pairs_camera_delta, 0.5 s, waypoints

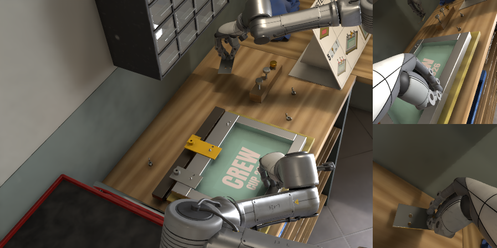R 143 -238 1599, 10 67 74, -82 -37 44, 6, tips 17 38 133, 27 60 135, 5 61 135, -11 46 60. L 248 162 1253, 11 67 73, 36 66 -66, 0, tips 18 -46 132, 24 -56 134, 6 -57 134, -11 -61 131. Base. Camera 1926, -11 -68 -73

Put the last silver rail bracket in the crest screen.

R: position x=-27 y=+70 z=-85 rotation rx=-3.7 ry=-17.6 rz=-18.9 grip=-6 thumb thumb_x=-1 thumb_y=+23 thumb_z=-10 index index_x=-4 index_y=-13 index_z=-6 middle middle_x=+0 middle_y=-12 middle_z=-6 ring ring_x=+0 ring_y=-1 ring_z=+0 | L: position x=-1 y=+9 z=+7 rotation rx=-0.3 ry=-0.3 rz=-0.3 grip=+1 thumb thumb_x=+0 thumb_y=-2 thumb_z=-1 index index_x=+0 index_y=+1 index_z=+0 middle middle_x=+0 middle_y=-1 middle_z=+1 ring ring_x=+0 ring_y=-1 ring_z=+0 | base forward=+0 left=+1 turn_left=+0.0
